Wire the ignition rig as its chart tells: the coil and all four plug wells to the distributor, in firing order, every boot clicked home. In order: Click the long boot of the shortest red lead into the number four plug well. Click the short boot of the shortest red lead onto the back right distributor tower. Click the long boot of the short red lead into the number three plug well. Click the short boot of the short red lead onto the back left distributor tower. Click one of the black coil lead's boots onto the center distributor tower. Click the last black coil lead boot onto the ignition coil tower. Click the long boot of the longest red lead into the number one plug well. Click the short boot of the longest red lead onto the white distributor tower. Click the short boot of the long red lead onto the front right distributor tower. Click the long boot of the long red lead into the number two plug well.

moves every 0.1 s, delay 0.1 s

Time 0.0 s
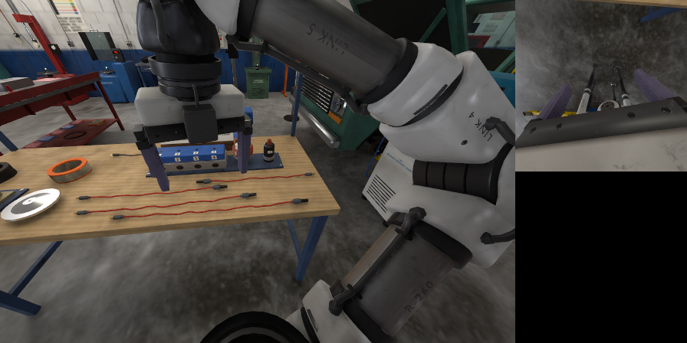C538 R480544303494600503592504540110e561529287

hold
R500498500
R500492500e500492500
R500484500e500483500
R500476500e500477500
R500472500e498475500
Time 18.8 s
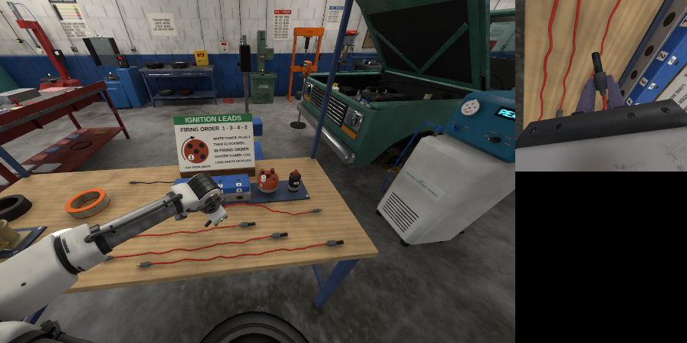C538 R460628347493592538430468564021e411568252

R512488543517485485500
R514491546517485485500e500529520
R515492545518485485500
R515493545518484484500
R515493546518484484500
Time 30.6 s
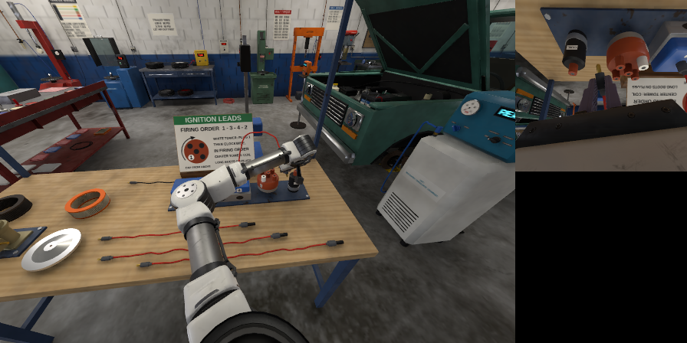C538 R530617403492580559405511471014e457584325

R476499534519509510500
R484507533514507507500e491506494
R490511528508504504500
R496508517504502501500
R500503506
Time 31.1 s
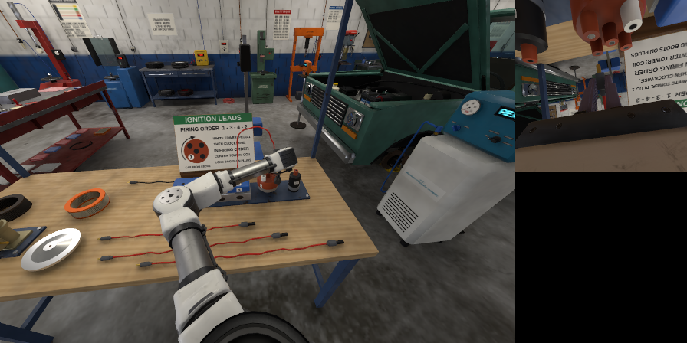C538 R518617420491559580401502487014e450585320

hold
hold
hold
hold
hold
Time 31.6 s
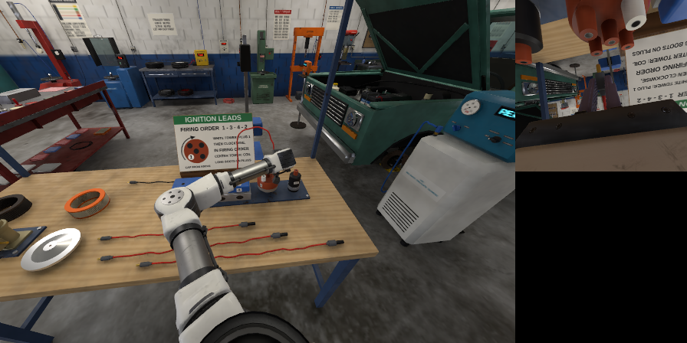C538 R518617421492558581401502488014e450586320

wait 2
R500508500
R499514500
R499516500
R499512500
R500513500e501504500
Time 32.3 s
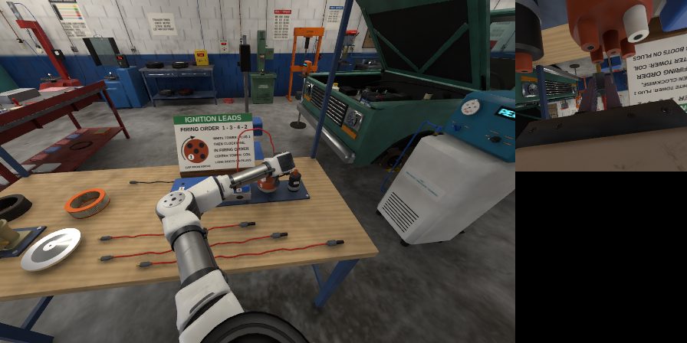C538 R518622421492558581401502488014e450589320

R500515500
R500518502
R500518503
R500517504
hold
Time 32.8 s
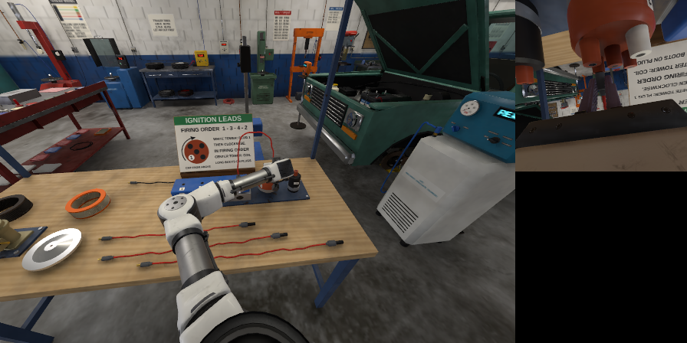C538 R518627422491557582401502488014e450592321

hold
R500508502
R500503501
R500500501
R500497501
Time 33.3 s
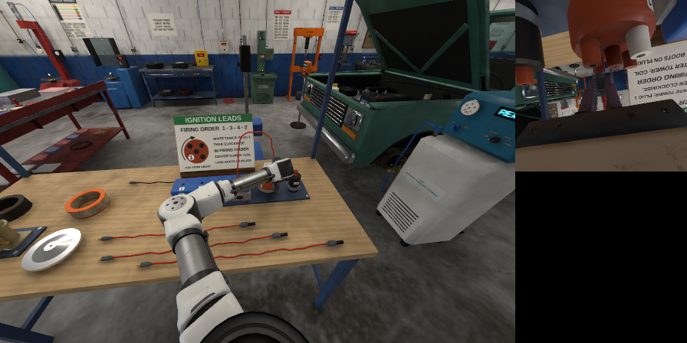C538 R518626421491557581401502488014e450592320

hold
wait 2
R500498500
R500500500501500500516
hold
hold
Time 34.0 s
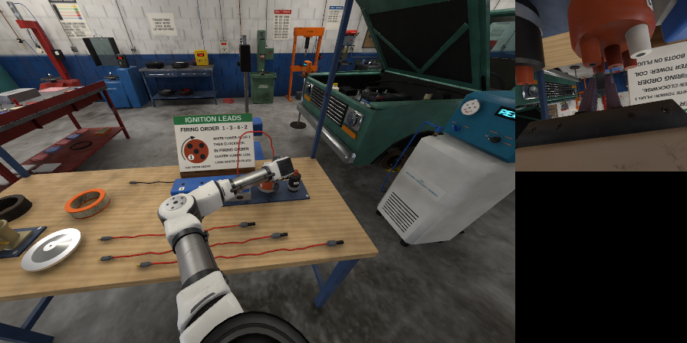C538 R518626421491559581401502488014e450591320

hold
hold
hold
hold
R502491487e494492497
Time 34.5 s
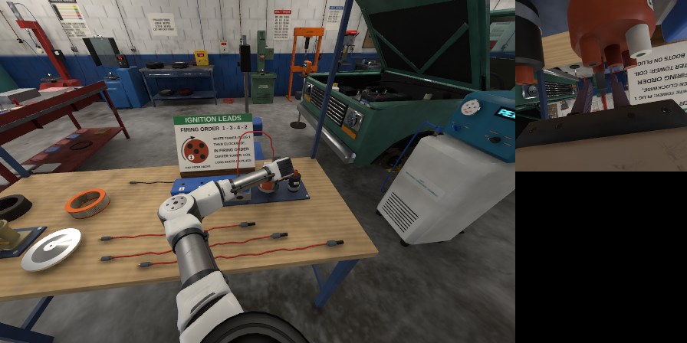C538 R518626421491558581401502488030e450592320

R503480472e489488494
R504470459e485485491
R504466452e486483491
R504461449e485478490
R504460448498498498500e488479492
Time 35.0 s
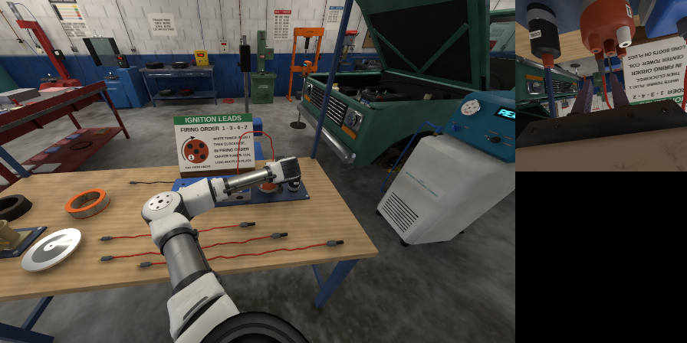C538 R520614404492558581401502488030e444585317

R501459451494493493500
R496461455490488488503
R489465462487485485500
R483471467486483483504e493483493
R474480471485482483500e482476483
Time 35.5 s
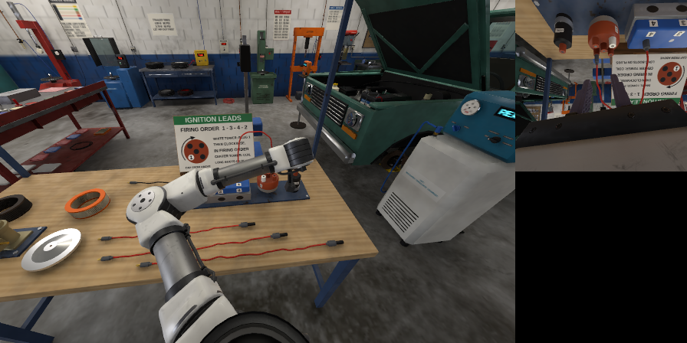C538 R518594381491570571406517471034e441579314

R467488473485482483500e475476474
R462499477485483482500e472485468
R460509481485483482500e470497465
R460518484485483482500e474515469
R463524486485483482500e478528473
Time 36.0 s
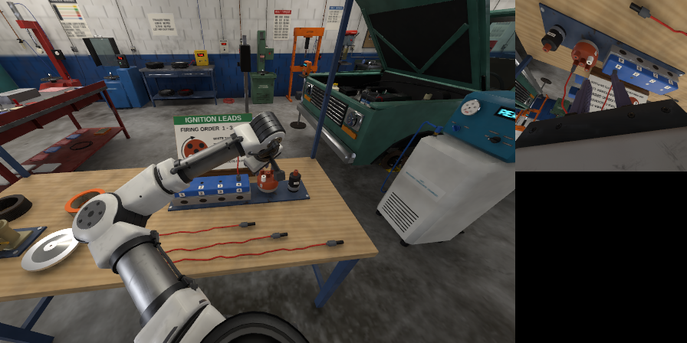C538 R501593369497588548428532438034e429571301

R466529489485483482500e481532475
R469532490486483483500e486534477
R473535491486483483500e490536479
R476537492486483483500e491536477
R480540493486483483500
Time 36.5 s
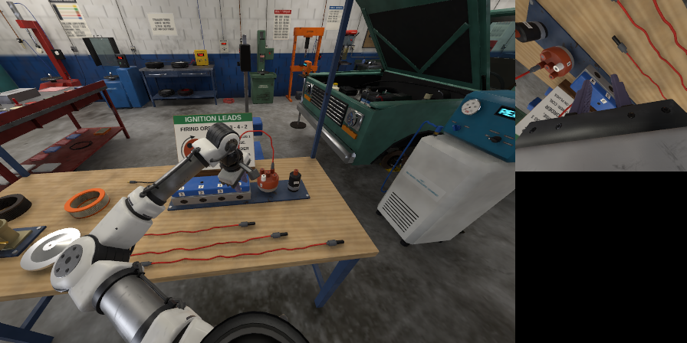C538 R485608363515595526461530413034e420587288

R483542494486483483500
R488542495486483483500
R491543496486483483500
R496545497487484484500e506536485
R499546499488486485500e507533486
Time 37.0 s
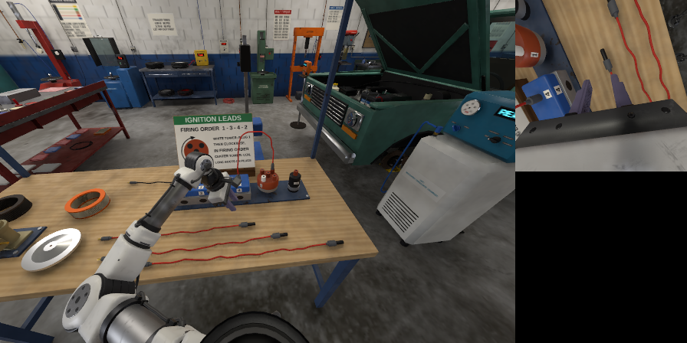C538 R478630360539591511497513401034e420607278

R502542499491489489500
R504535500494493492500
R503520500497496496500
R501508500
hold
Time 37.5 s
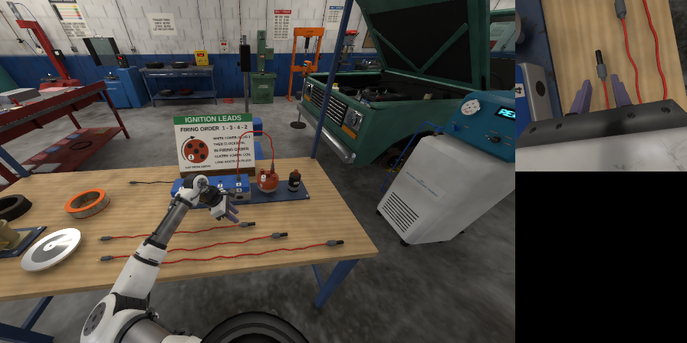C538 R479647360552585507513500401034e424621273

hold
hold
hold
R500499500
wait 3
R505512501
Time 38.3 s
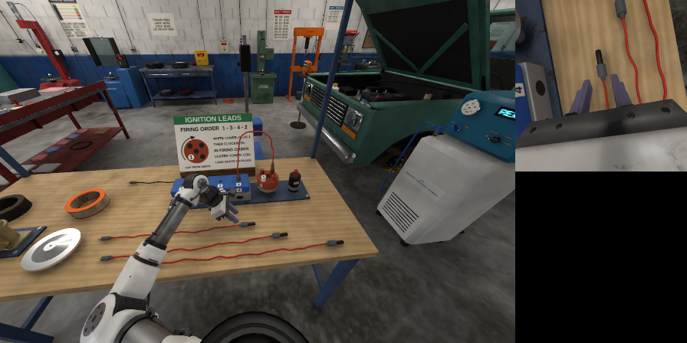C538 R479647360551586507513500401034e424621272

R511525502
R515530502500501500500
R513526502e507510501
R510520501e505507500
R507515501e504505500
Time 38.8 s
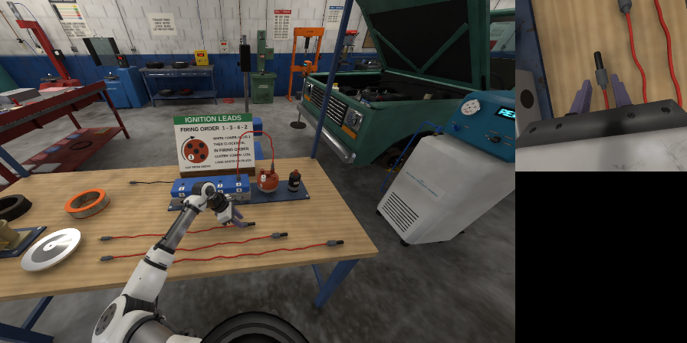C538 R484657361551586507512500401034e427626273

R504509500
hold
hold
R500500500500500500466
hold
hold
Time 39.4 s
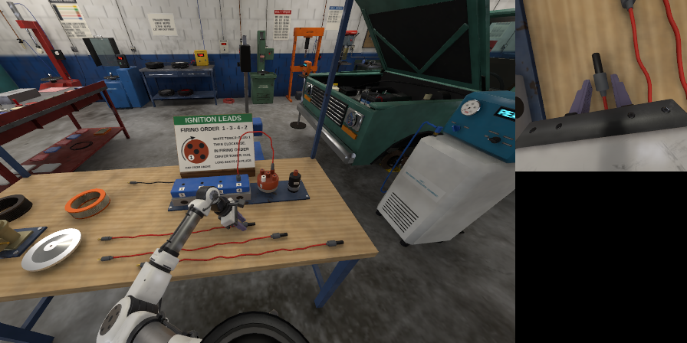C538 R486662361551586507512501401034e428628273

hold
hold
hold
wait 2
R499486497502502502500
R496472493504505506500
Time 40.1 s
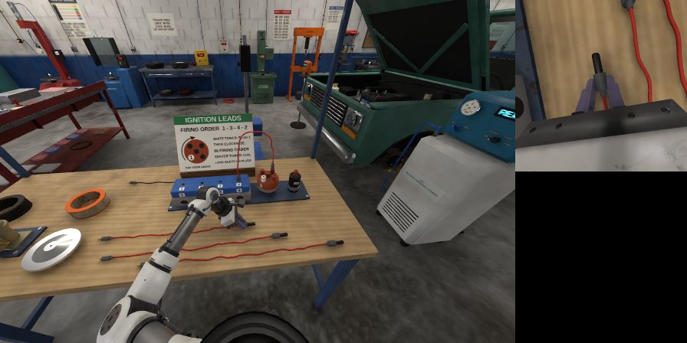C538 R486662361551586507512501401020e428628273

R493465489507509511500
R491467486510512515500e484473497
R489468485512514517500e483471495
R488469485513515518500e484471493
R487469486513515519500
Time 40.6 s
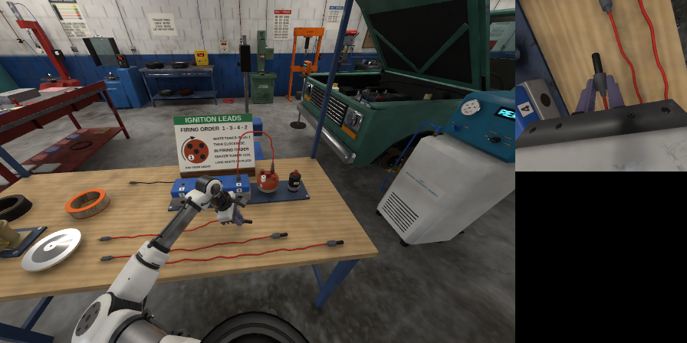C538 R482646355534593513494516401020e421617271

R486468488513515519500
R485468491513515519500
R484468494513516519500
R483467501513516519500e490469492
R482468508513515519500
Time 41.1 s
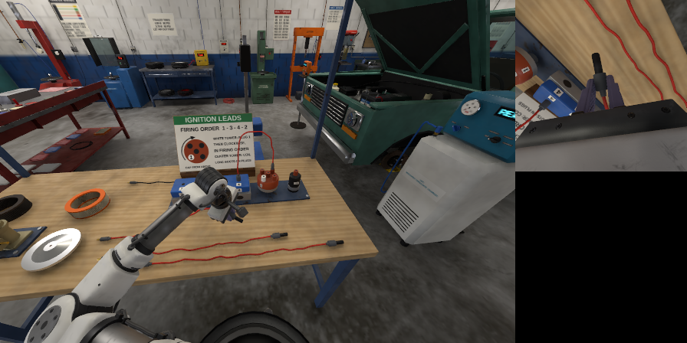C538 R475630350508595530460530413020e415603267

R482471517513515519500
R483476524514515519500
R485480530514515519500
R486484534514515519500e498485501
R488488537514515519500
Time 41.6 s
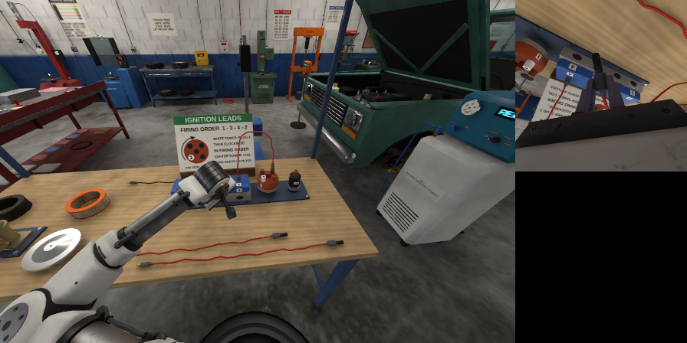C538 R466616359488585552429529436020e412591266

R489492538514515519500
R491495539514516519500
R491498540514516519500e502500504
R491503546513515518500e502503507
R490509552512513516500e506507516
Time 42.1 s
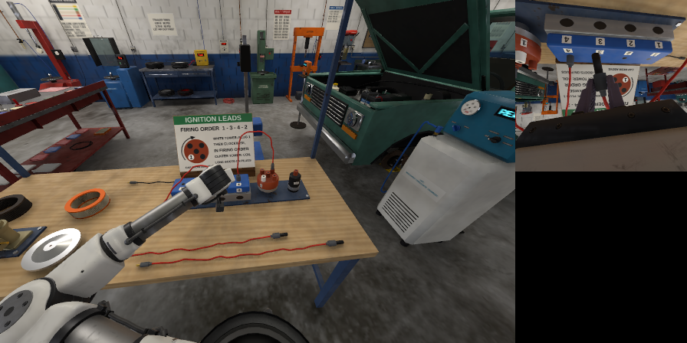C538 R460612379480564575407512464020e413588268

R491517553508508510500e508512522
R491523548504504505500e511514526
R492522539e511512524
R493518529e508509517
R496511516
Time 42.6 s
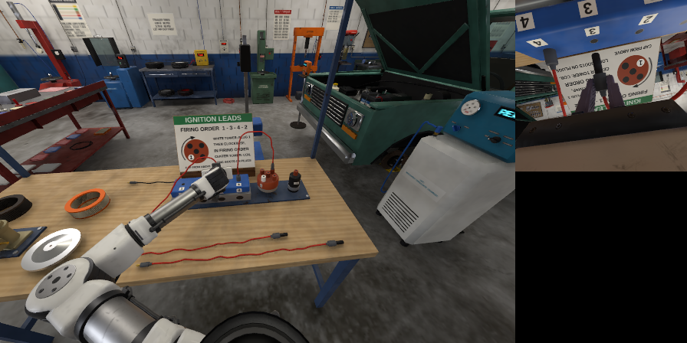C538 R455620403481551584402499478020e417593278

hold
hold
hold
hold
hold
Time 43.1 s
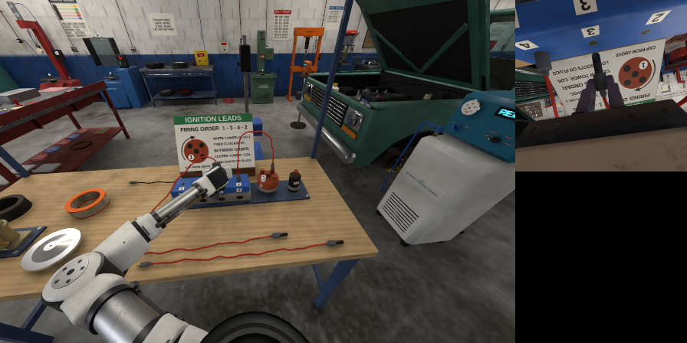C538 R454622407481551584403500478020e418594281

hold
R500501500
hold
hold
hold
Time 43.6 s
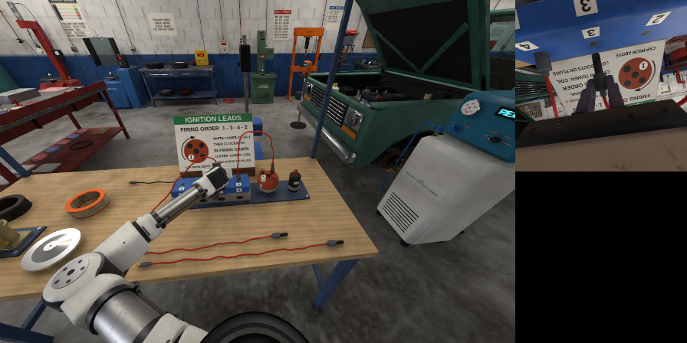C538 R454623407481551584403500478020e418594281

R500507500
R500513500
R500515501
R499513500
R500513500
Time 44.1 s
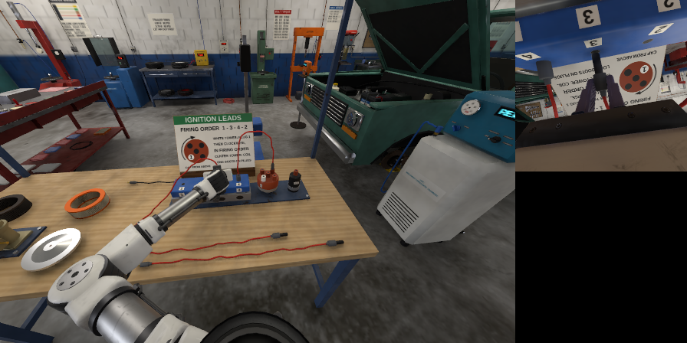C538 R454627407481551584403500478020e418597281

R500517500e502508500
R500519501e502509499
R500521500e502511498
R500522502e503511500
R499525503e503509502
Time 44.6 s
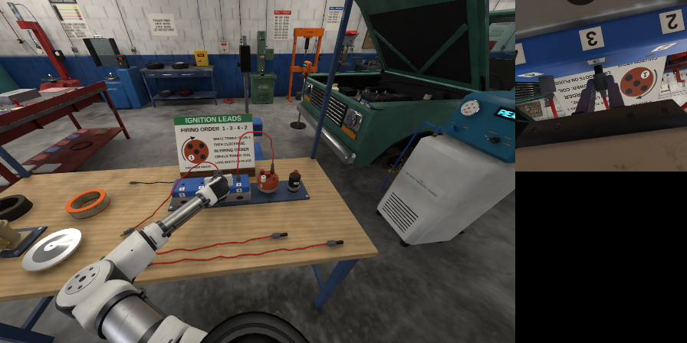C538 R454633408480549585403500478020e419602281

R499518503
hold
hold
R500509502
R500504501
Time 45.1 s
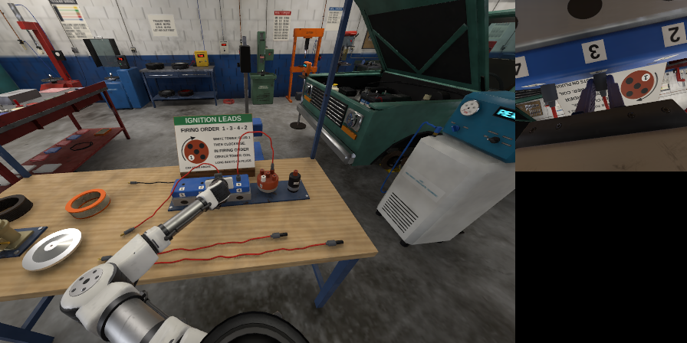C538 R454636408481548585402500478020e419604281

R500501501
R500498501
hold
hold
R500499501
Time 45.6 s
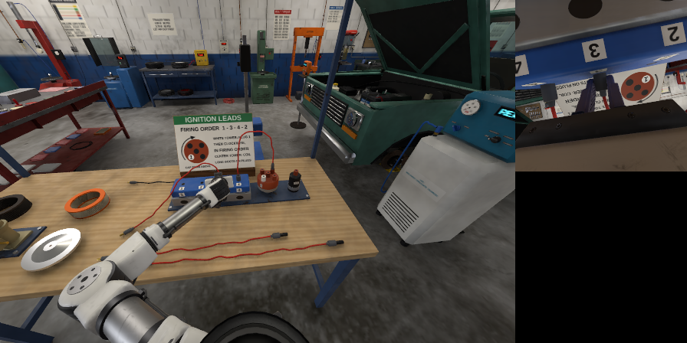C538 R454635407481551584403500478020e419602280

R500501501501500500516
hold
hold
hold
hold
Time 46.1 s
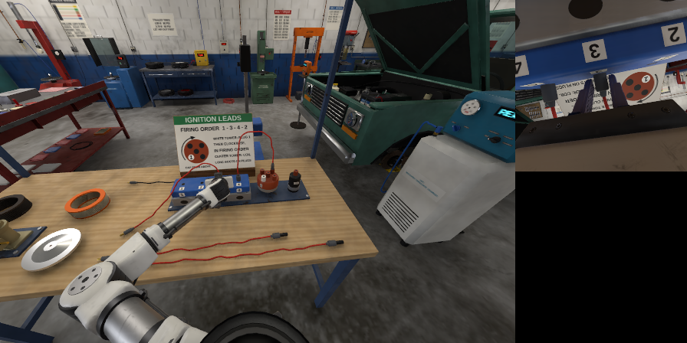C538 R454636408481551584403500478034e419603280

hold
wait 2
R503491485e494494490
R506481469e489490479
R509472455e486486471
R510468450498501500500e486480469
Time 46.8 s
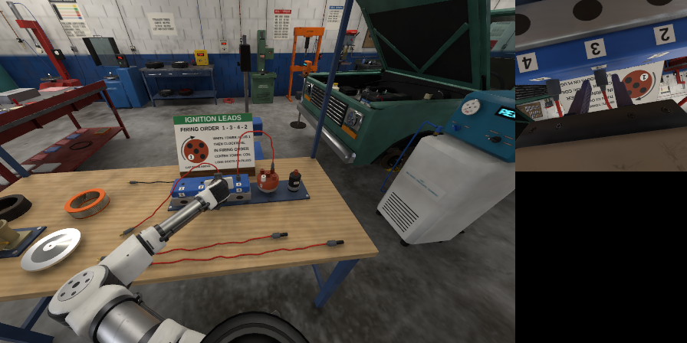C538 R455632402481551584403500478036e417601276

R505466448491504502500e485461469
R495466450484508505497e487442469
R479472457478511508500
R464480466475512508500
R453489476474512508500
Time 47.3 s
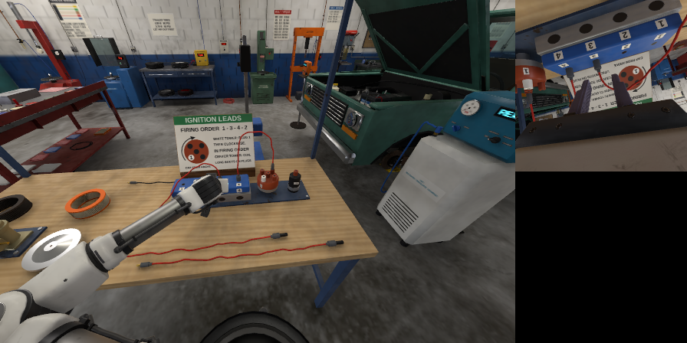C538 R454616377484564575401490488036e411580260

R447496483474513508497
R444502488474513508500
R443506490474512507500
R443510491474512508500e505489519
R442513492475513508500e506491524
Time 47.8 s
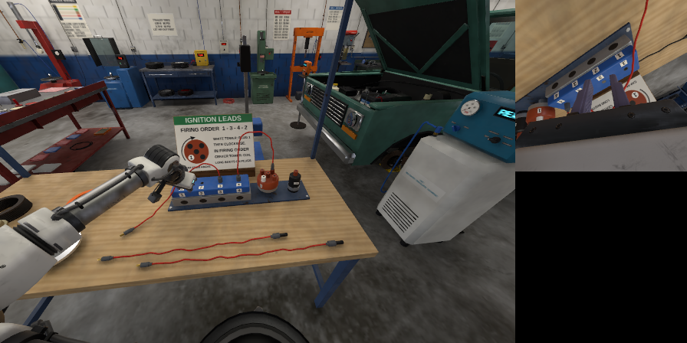C538 R427615368487590542404478517030e412562255

R442516492475513508500e507495530
R443518492475512509500e509497536
R444521493475512509500e510503539
R445523493475513509500e512507542
R447528492474513509500
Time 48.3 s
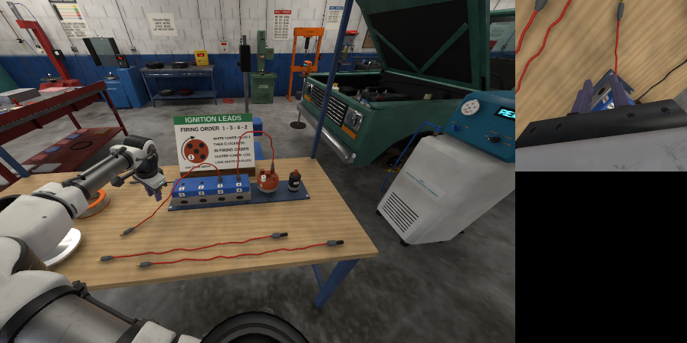C538 R398622364480598504414481547030e416560271

R449531492475513510500
R455535492476512509500
R461537491479511508500
R471537492484508507500
R480533493489506506500
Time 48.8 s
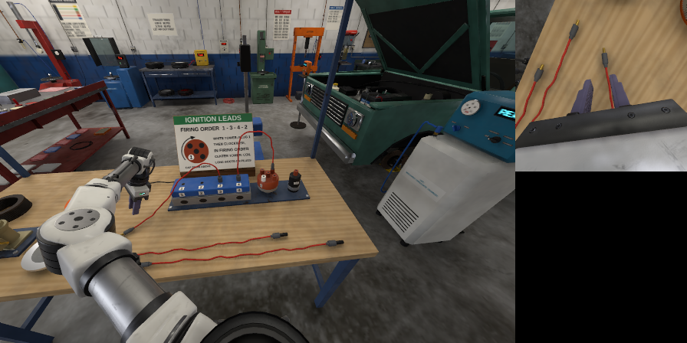C538 R374638359465588469429496570030e423572292

R490520497
R497508499
hold
R500501500
R499503500
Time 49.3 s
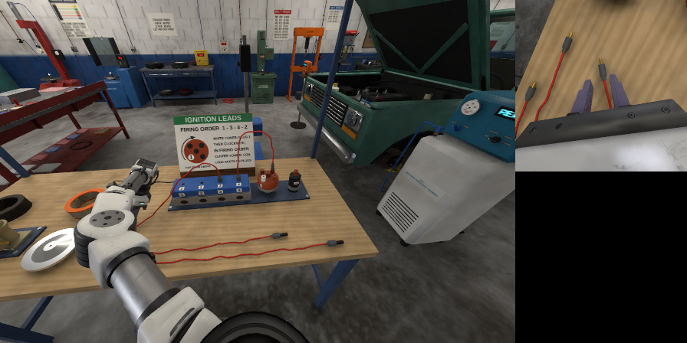C538 R369647357459583463433500574030e425578297

R495513496500501500500e499504500
R490524492500501499500e499510499
R488528491
R490526492
R493521494
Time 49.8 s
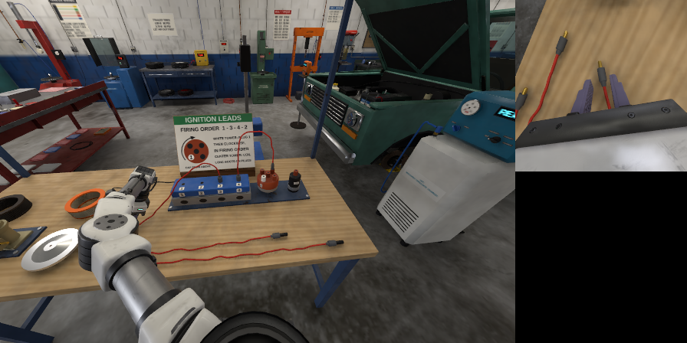C538 R366655354459584463433500574030e425582296

R494516495
R497509497
hold
hold
R500500500500501500470
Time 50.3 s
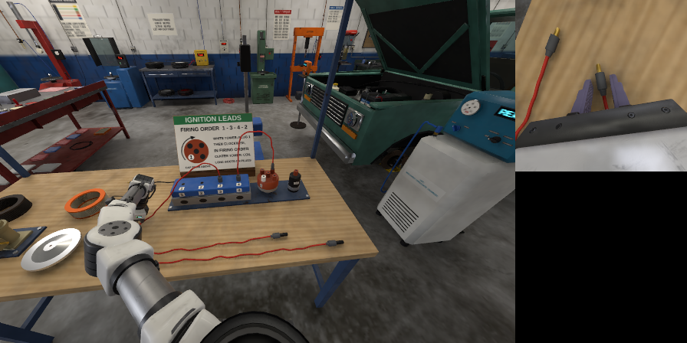C538 R363662352459584463433500574030e425586296

hold
hold
hold
hold
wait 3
R508487501502499499500
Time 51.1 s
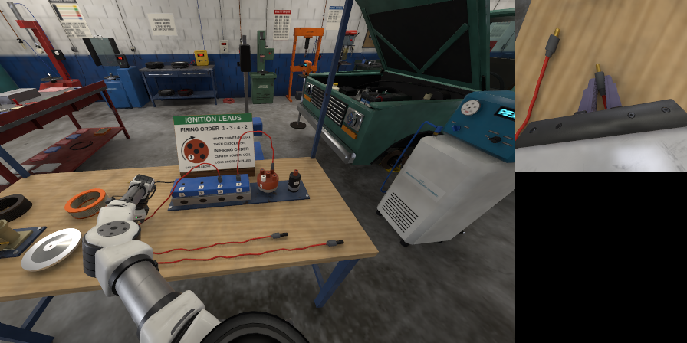C538 R363662352459584464434500575015e425586296

R518474502505497498500
R532463502509495496500e484465473
R545463503512494494500e484465469
R554463505515493493500e486465467
R560465506516491492500
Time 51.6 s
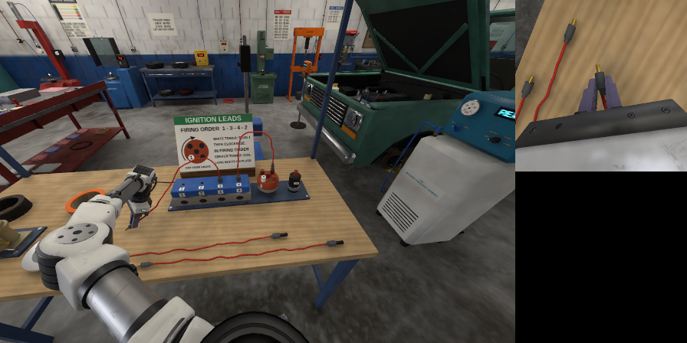C538 R375650353464589472430494571015e419574286

R562465507517491491500
R564466507517491491500e493481471
R564467507517491491500e495482474
R565468508517491491500e496486477
R565469508517491491500e497490481
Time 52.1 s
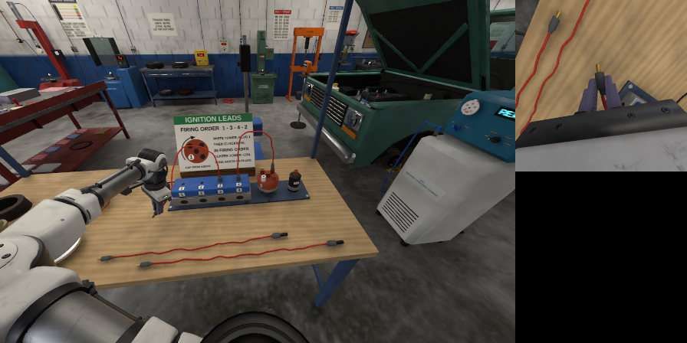C538 R406632357479598496419485556015e415562270

R565469508518492492500e498492483
R565469509518492492500e499493487
R565469509518491491500e500493491
R565469510518491491500e501494496
R565469511518492491500e502494501
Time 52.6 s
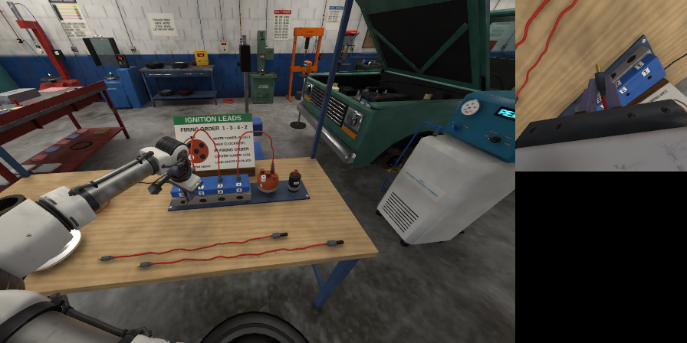C538 R439616362491597524409482537015e414557262

R565469512518492492500e504492507
R564469512518492492500e506490512
R564470512517492491500e508490518
R564471514517492491500e510488524
R564472517518491492500
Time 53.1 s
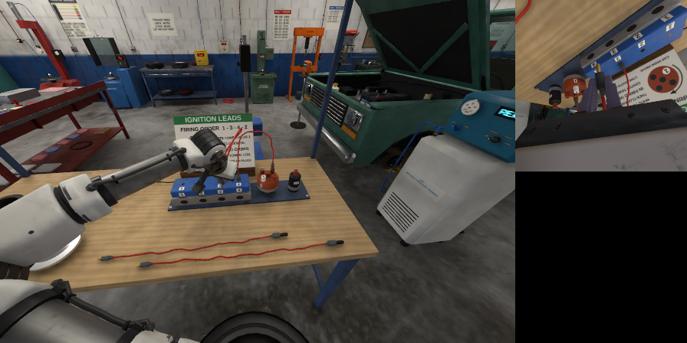C538 R472600368498586552403487518015e417552267

R563474521518491492500e515503544
R558482529518492492500e519514553
R550493540516493492500e524514554
R531512549511495495500e523514546
R513530554e519522538
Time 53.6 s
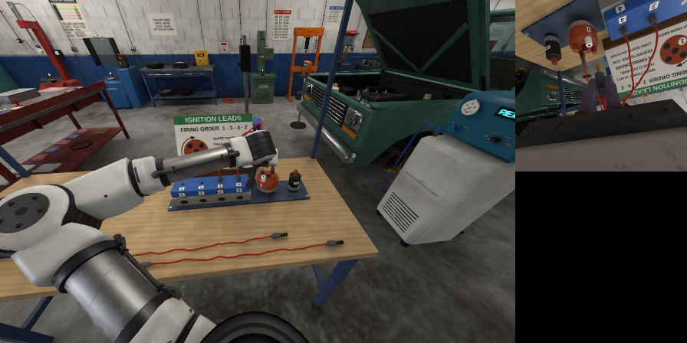C538 R502590381499567575400497501015e426553290

R501541555502499499500e516527532
R498544554e515529528
R497541550e516527525
R497538545e517526523
R497531537e514522518
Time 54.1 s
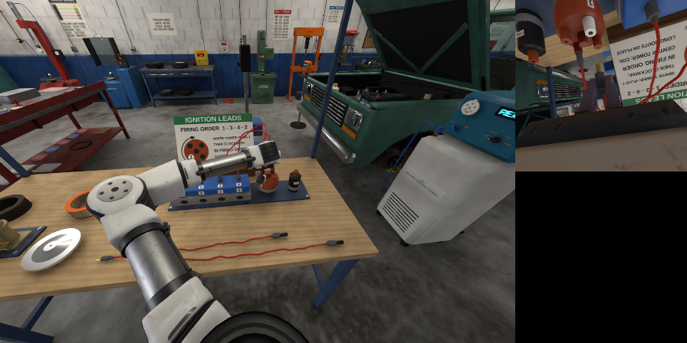C538 R506608408498563578400500498015e435566307

R497524528e511516513
R497514516
R497506506
hold
hold
